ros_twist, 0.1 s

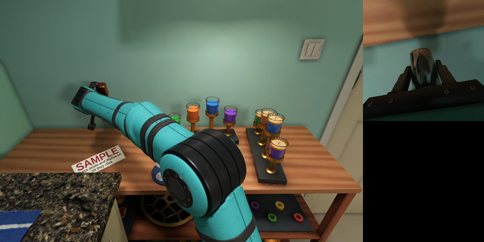R 901 536 151, 77 2 -63, -2 100 0, 57. Base. Camera 46 242 609, 85 -5 -53, -8 -100 -2

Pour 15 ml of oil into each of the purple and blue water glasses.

twist: {linear: {x: -0.064, y: -0.165, z: 0.105}, angular: {x: 0.00, y: 0.16, z: -0.03}}
gripper: {position: 0.051}
cmd_vel: {linear: {x: 0.000, y: 0.000}, angular: {z: 0.00}}
